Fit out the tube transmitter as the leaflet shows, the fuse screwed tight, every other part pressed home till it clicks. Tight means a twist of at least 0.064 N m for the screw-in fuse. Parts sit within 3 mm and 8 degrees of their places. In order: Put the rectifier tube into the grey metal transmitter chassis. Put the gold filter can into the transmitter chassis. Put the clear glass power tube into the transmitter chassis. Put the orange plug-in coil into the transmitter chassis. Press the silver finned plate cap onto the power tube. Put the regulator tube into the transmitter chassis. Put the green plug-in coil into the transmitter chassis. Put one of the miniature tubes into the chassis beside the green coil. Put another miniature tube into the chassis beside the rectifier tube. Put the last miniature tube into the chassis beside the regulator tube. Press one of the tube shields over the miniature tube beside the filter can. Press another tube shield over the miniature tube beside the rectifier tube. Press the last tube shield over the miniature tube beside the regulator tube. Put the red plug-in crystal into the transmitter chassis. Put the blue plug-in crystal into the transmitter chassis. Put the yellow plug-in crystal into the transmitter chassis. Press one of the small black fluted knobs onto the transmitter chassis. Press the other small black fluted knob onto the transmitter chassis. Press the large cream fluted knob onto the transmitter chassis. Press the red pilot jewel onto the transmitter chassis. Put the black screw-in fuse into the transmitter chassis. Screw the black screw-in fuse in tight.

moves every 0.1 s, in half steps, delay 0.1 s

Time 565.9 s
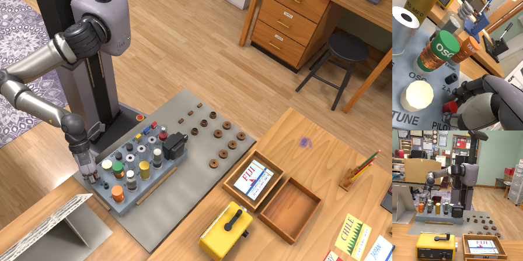C555 R430750370500600500541500409018t512524605i521554606m505554605r492534551e356709432

R541386526500486502500
R570386545500480502500r500500502
R595400562500478500500
R613424575500476500500
R624444583500474500500
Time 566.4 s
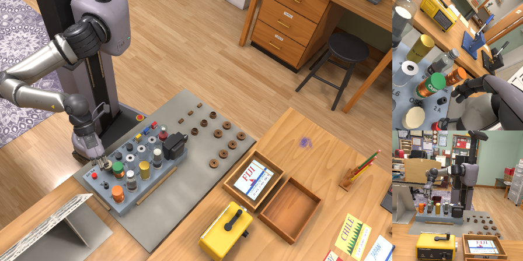C555 R440730377500600500550500413037t513515605i520564606m505564605r492534555e360705424

R630462586500472500500
R634476588500470500500
R636486590500470500500
R636492590500470500500
R636500590502470500500
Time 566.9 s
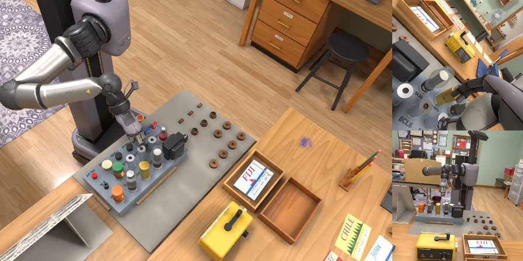C555 R467721394500600499566500425037t513515605i520564606m505564606r492534555e378693405

R636506590502472500500
R634520590500474500500
R628534586500474498500
R611560575500476498500
R591582560500480498500
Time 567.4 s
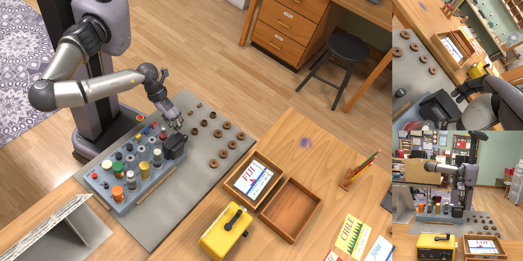C555 R496724412499600500580500440037t513515605i520564606m505564606r492534555e407679396

R560610539500486498500
R531626523e552540500
R510620510500496498500
R500598504
R500560500
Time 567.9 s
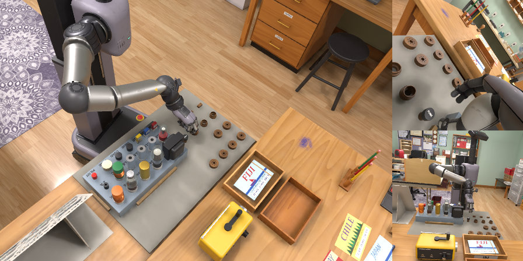C555 R508746421500600500585500448037t513515605i520564606m505564605r492534555e425681396

hold
hold
hold
hold
hold
hold
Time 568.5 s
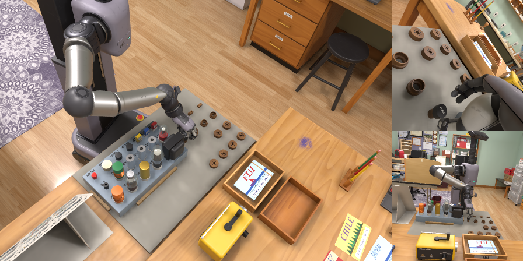C555 R508753421500600500586500448037t513515605i520564606m505564605r492534555e426684396

R498498502
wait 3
R500516502t500501500i500498500m500499500
R500530502t500504500i500496500m500496500
R500538502t500506499i500497499m500497499
R500532502t500504500i500496500m500497500
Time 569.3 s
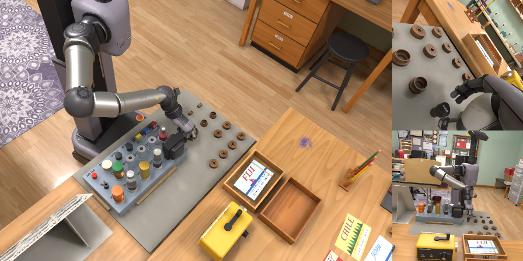C555 R508756421500600500586500448033t513517605i520562606m505562605r492534555e427685396

R500524502t500505500i500494500m500495500
R500516502i500495500
Rt500504500i500494500m500495500
Rt500504500i500494500m500495500
R500500502t500504500m500495500
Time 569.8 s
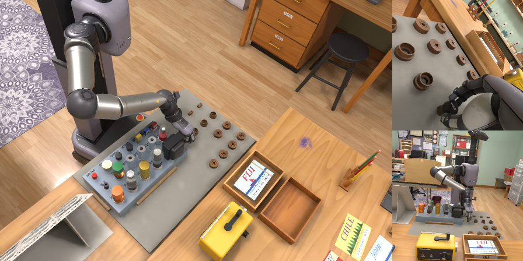C555 R508761421500600500586500448020t513523605i520555606m505556605r492534555e428687396

Rt500499500i500500499m500495500
Rt500504499i499497499m500499499
Rt501510497i499494498m500497498r500500499
R500494502t501513497i499493499m500497498r500500497
R500484502t501511497m500496498
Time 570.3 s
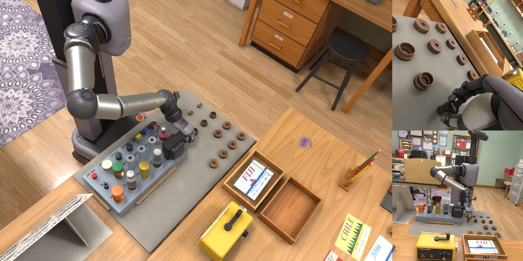C555 R508761421500600500585500448017t513524604i520553605m505553605r492534554e428687396

R500468502
R500458502r500500498
R500456502i499493497r500500498
R498462502
R498474502t501511497r500500498
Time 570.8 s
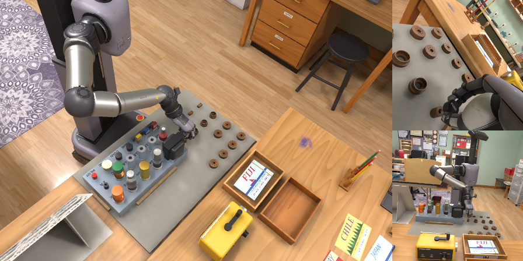C555 R508754421500600500586499448016t513524604i520552606m505553605r492534551e427684396

Rt501512497m500495499r500500498
R500494502
Rm500495498r500501498
Rt501513496i498493498
hold
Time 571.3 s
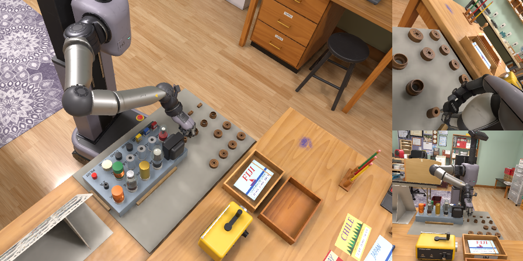C555 R508752421500600500586500448016t513524604i521552605m505553605r492535548e426683396

R500486502500498500500r500501499
R500466500
R494432496500498500500
R485398489500496500500
R473378477500494500500e432476497
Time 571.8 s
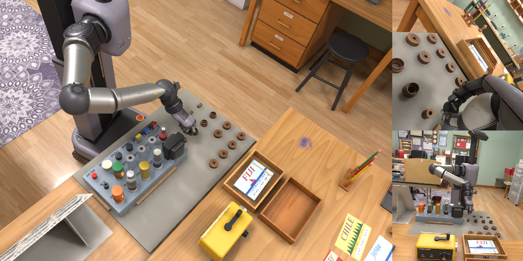C555 R507743420500600500586500449016t513524604i520553605m505553605r492536547e422680396

R456374464500492500500
R438384447500492500500t501513496i499491498m499494498
R421398433500490500500t502514496
R408418422500490502500
R400438414498488502500
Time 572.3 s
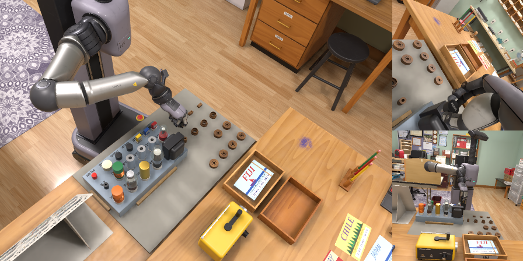C555 R496721410501600500589499454015t513525604i521552606m505553605r492536547e406679396

R396458409498488502500
R392472407498490500500
R390484405500490500500
R388494403500490500500e420558548
R390506403498488502500
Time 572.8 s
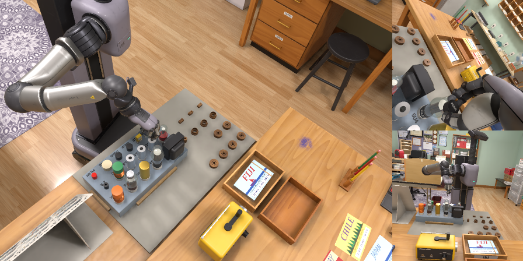C555 R474713390501600499592499461015t513525604i521552606m505553605r492536547e382692403

R390518403498490502500
R394534407498490502500
R398552410498490500500
R410574422498490500500
R425598435498492500500
